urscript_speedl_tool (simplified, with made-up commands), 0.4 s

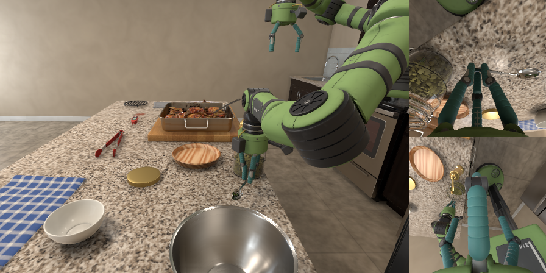R 267 -1 847, 0 100 0, 70 0 72, 102. L 136 346 571, 0 100 0, 4 0 -100, 15. Camera 403, 0 36 93, 100 -1 0

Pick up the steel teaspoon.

right: speedl(in_tool([0.000, 0.000, 0.000, 0.00, 0.00, 0.00]), a=5)
right: rq_move(0)
left: speedl(in_tool([0.016, -0.014, -0.051, 0.07, 0.02, 0.09]), a=5)
left: rq_move(254)
